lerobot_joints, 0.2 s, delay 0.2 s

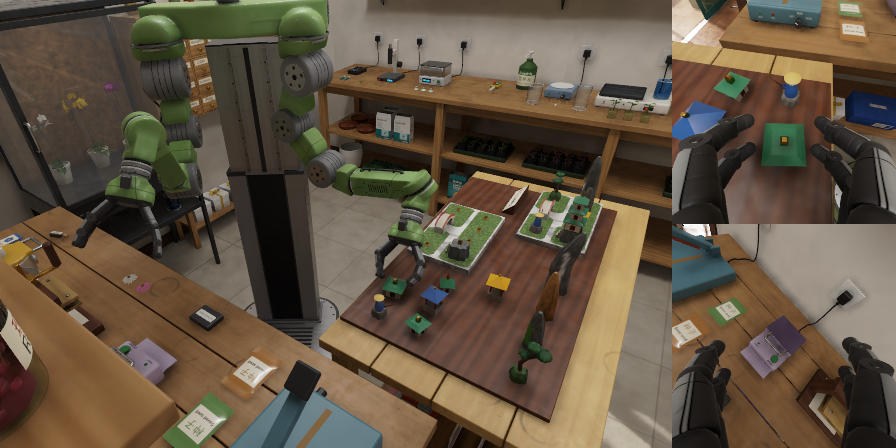R joints -11 -6 53 97 121 125 -151, 587 -162 300, 69 -13 -71, 20 -91 36, 126, tips 18 -74 147, 18 74 147, -18 74 147, -18 -74 147. L joints 59 -25 54 71 82 -112 48, 427 425 69, 66 -29 -69, -41 -91 0, 66, tips 18 41 147, 18 -41 146, -18 -41 146, -18 40 146. Torso joints 786. Base. Camera 1271 336 793, -83 -6 -55, -4 100 -5
{"right_j1.pos": -11.3, "right_j2.pos": -6.5, "right_j3.pos": 52.8, "right_j4.pos": 97.2, "right_j5.pos": 120.8, "right_j6.pos": 125.0, "right_j7.pos": -151.2, "right_grip.pos": 100, "right_thumb_x.pos": 18.4, "right_thumb_y.pos": -73.9, "right_thumb_z.pos": 146.7, "right_index_x.pos": 18.4, "right_index_y.pos": 73.7, "right_index_z.pos": 146.7, "right_middle_x.pos": -18.4, "right_middle_y.pos": 73.7, "right_middle_z.pos": 146.7, "right_ring_x.pos": -18.4, "right_ring_y.pos": -73.7, "right_ring_z.pos": 146.7, "left_j1.pos": 59.0, "left_j2.pos": -24.7, "left_j3.pos": 53.5, "left_j4.pos": 70.7, "left_j5.pos": 82.0, "left_j6.pos": -111.6, "left_j7.pos": 47.9, "left_grip.pos": 53, "left_thumb_x.pos": 18.4, "left_thumb_y.pos": 41.3, "left_thumb_z.pos": 146.6, "left_index_x.pos": 18.4, "left_index_y.pos": -41.1, "left_index_z.pos": 146.3, "left_middle_x.pos": -18.4, "left_middle_y.pos": -41.1, "left_middle_z.pos": 146.2, "left_ring_x.pos": -18.4, "left_ring_y.pos": 40.3, "left_ring_z.pos": 146.2, "t1.pos": 786.1, "forward.pos": 0.0, "left.pos": 0.0, "turn_left.pos": 0.0}

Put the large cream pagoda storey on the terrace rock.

{"right_j1.pos": -11.3, "right_j2.pos": -6.4, "right_j3.pos": 53.2, "right_j4.pos": 97.0, "right_j5.pos": 120.4, "right_j6.pos": 125.5, "right_j7.pos": -151.7, "right_grip.pos": 100, "right_thumb_x.pos": 18.4, "right_thumb_y.pos": -73.8, "right_thumb_z.pos": 146.7, "right_index_x.pos": 18.4, "right_index_y.pos": 73.6, "right_index_z.pos": 146.7, "right_middle_x.pos": -18.4, "right_middle_y.pos": 73.6, "right_middle_z.pos": 146.7, "right_ring_x.pos": -18.4, "right_ring_y.pos": -73.6, "right_ring_z.pos": 146.7, "left_j1.pos": 57.1, "left_j2.pos": -23.0, "left_j3.pos": 50.3, "left_j4.pos": 68.8, "left_j5.pos": 79.0, "left_j6.pos": -106.1, "left_j7.pos": 44.0, "left_grip.pos": 46, "left_thumb_x.pos": 18.4, "left_thumb_y.pos": 35.8, "left_thumb_z.pos": 146.6, "left_index_x.pos": 18.4, "left_index_y.pos": -35.6, "left_index_z.pos": 146.3, "left_middle_x.pos": -18.4, "left_middle_y.pos": -35.1, "left_middle_z.pos": 146.2, "left_ring_x.pos": -18.4, "left_ring_y.pos": 34.3, "left_ring_z.pos": 146.2, "t1.pos": 783.6, "forward.pos": 0.0, "left.pos": 0.0, "turn_left.pos": 0.0}
